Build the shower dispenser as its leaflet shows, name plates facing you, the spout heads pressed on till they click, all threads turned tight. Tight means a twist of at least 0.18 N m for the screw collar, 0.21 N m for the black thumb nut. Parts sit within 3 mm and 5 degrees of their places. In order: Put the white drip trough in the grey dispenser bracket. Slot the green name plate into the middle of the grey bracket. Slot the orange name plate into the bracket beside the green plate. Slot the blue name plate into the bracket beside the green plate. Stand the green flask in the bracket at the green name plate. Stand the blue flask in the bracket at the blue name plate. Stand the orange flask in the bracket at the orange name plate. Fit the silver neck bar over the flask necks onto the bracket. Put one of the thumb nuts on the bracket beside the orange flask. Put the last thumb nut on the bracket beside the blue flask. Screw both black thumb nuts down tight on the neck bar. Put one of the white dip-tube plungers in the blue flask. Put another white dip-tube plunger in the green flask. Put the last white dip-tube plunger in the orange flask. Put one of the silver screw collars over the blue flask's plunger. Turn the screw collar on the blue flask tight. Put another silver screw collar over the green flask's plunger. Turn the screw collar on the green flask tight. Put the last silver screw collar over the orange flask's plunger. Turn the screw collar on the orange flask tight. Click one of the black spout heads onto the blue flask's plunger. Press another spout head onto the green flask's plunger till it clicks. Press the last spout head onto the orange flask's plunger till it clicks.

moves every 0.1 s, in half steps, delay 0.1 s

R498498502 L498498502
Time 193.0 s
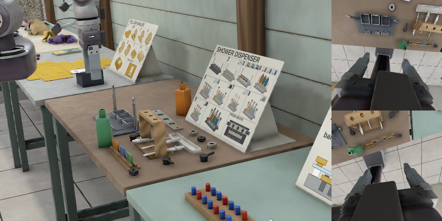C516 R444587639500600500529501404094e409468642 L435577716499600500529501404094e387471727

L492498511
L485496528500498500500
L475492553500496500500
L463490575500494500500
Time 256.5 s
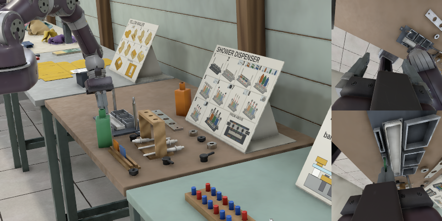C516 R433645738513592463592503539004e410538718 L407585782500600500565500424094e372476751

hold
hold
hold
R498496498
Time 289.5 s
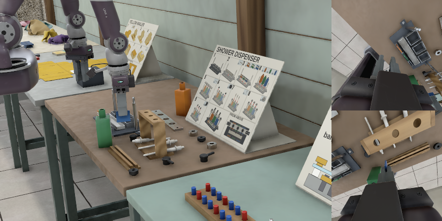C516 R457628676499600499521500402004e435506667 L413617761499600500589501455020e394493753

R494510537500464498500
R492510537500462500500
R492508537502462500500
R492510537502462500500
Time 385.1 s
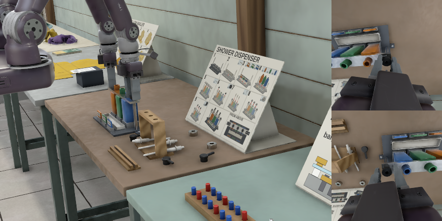C516 R463627719499600500451500587038e439507697 L440626773499600499489501599027e410507763

hold
hold
hold
R498498499502546501500 L499498502501548498500
R498498499502592501500 L499498502501594498500
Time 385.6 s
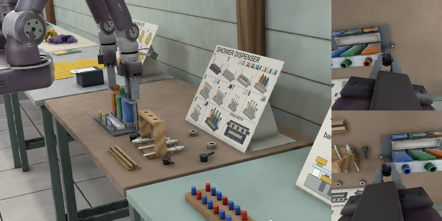C516 R463627719499600500455500589026e439507697 L440626773499600499493501600027e410506763

R498498499500610500500 L500498500500612500500
R498498499500612500500 L500498500500614500500
R498498501500612500500 L500498500501614498500
R498498501500612500500 L500498500501614498500
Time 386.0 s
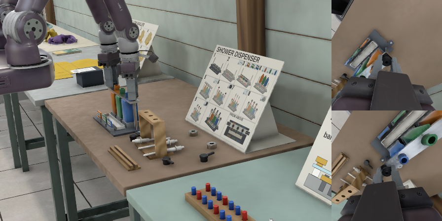C516 R463627719499600500533500594026e439507697 L440626774499600500568501574027e410506763

R498498501500614500500 L500498500500614500500
R498498499500612500500 L498498499498612499500
R498498499500612500500 L498498499498612499500
R498498499500614500500 L498498499500612500500
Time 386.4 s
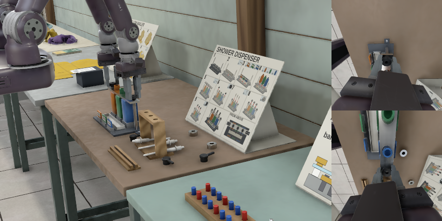C516 R463627719499600500588501548026e439507697 L440626774499600500600501509027e410506763

R498498499500612500500 L498498499500612500500
R498498499500612500500 L498498499500614500500
R498498499500612500500 L496498499500612500500
R498498499500614500500 L496498499500614500500
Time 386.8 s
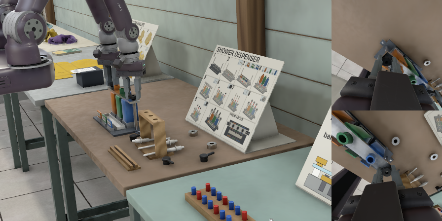C516 R463627719499600500591501458026e439507697 L440626774499600500566501425027e411507763

R498498499500612500500 L496498499500614500500
R498498499500614500500 L496498501498614499500
R498498499500614500500 L496498501498612499500
R498498499500612500500 L496498501500610500500
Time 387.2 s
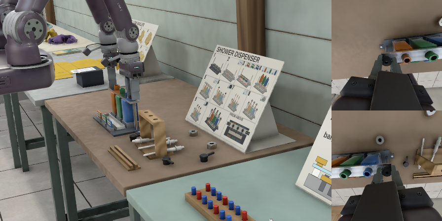C516 R463627719500600500528500404026e439507697 L440626773499600500488499401027e411506763

R498498499500610500500 L496498501500612500500
R498498499499612502500 L496498501500612500500
R498498499499612502500 L498498501502612501500
R498498499500612500500 L497498503502612501500
